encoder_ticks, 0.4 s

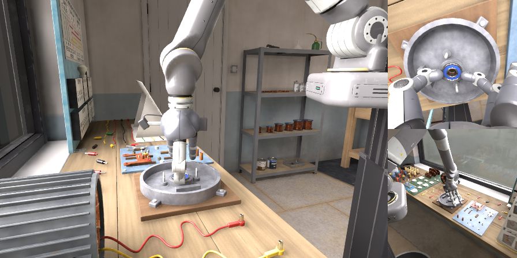R joints -22 45 8 110 -22 30 110, 505 237 33, 1 -1 -100, 23 -97 1, 38, tips 0 -32 159, 30 125 156, 0 29 161, -30 121 160. Torso joints 902. Base. Camera 339 792 286, 23 -95 -22, -97 -23 0
1802,2556,2140,3303,1793,2386,3297,38,0,-32,159,30,125,156,0,29,161,-30,121,160,902,0,0,2048

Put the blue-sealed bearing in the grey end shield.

1802,2555,2140,3304,1793,2386,3297,41,0,-34,159,30,125,157,0,32,161,-30,122,160,902,0,0,2048
